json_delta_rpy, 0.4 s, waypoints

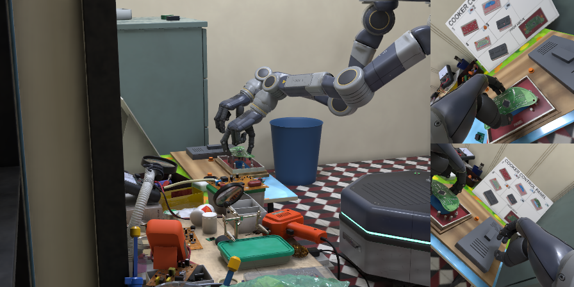R 561 -378 410, 27 7 -96, 93 24 27, 22, tips 15 29 124, 24 66 126, 6 65 125, -10 40 66, -22 39 60. L 580 -155 387, 3 -2 -100, -100 -1 -3, 52, tips 15 -13 124, 23 -79 125, 6 -80 125, -10 -41 62, -22 -40 56. Base. Camera 1130 1888 903, -22 -95 -23, -97 23 -2

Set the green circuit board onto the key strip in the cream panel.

{"right": {"position": {"x": 0.0, "y": 0.1, "z": -0.2}, "thumb": {"thumb_x": -0.1, "thumb_y": -0.8, "thumb_z": 0.7}, "index": {"index_x": 0.0, "index_y": -0.1, "index_z": 0.0}, "middle": {"middle_x": 0.0, "middle_y": 0.2, "middle_z": 0.0}, "ring": {"ring_x": 0.0, "ring_y": 0.0, "ring_z": 0.1}, "little": {"little_x": 0.9, "little_y": 0.1, "little_z": 0.0}}, "left": {"position": {"x": 0.6, "y": 1.4, "z": -6.4}, "rotation": {"roll": -0.1, "pitch": -0.1, "yaw": 0.0}, "grip": 0.39, "thumb": {"thumb_x": 0.2, "thumb_y": -4.1, "thumb_z": -0.3}, "index": {"index_x": -0.3, "index_y": 2.4, "index_z": -0.2}, "middle": {"middle_x": 0.0, "middle_y": 1.4, "middle_z": -0.3}, "ring": {"ring_x": -0.1, "ring_y": 0.2, "ring_z": 0.0}, "little": {"little_x": 0.1, "little_y": -0.1, "little_z": -0.1}}, "base": {"forward": 0.1, "left": 0.2, "turn_left": 0.0}}
